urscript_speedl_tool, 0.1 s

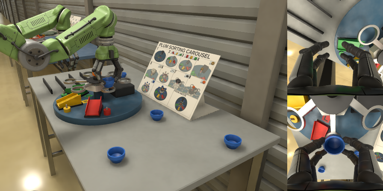R -151 323 953, 0 100 0, 85 0 53, 43, tips 19 -31 146, 18 27 146, -18 24 145, -18 -29 146. L -395 326 1188, 0 100 0, 89 0 -46, 31, tips 19 24 147, 18 -23 146, -18 -24 147, -18 23 147. Base. Camera 489, 0 39 92, 100 0 0

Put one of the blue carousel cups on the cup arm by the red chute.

speedl(in_tool([0.002, 0.001, 0.058, 0.00, 0.00, 0.00]), a=5) # right
rq_move(198) # right
set_thumb([0.000, 0.000, 0.000]) # right
set_index([0.000, 0.000, 0.000]) # right
set_middle([0.000, 0.000, 0.000]) # right
set_ring([0.000, 0.000, 0.000]) # right
speedl(in_tool([0.000, 0.000, 0.000, 0.00, 0.00, 0.00]), a=5) # left
rq_move(192) # left
set_thumb([0.000, 0.000, 0.000]) # left
set_index([0.000, 0.000, 0.000]) # left
set_middle([0.000, 0.000, 0.000]) # left
set_ring([0.000, 0.000, 0.000]) # left
set_base([0.000, 0.000, 0.00])
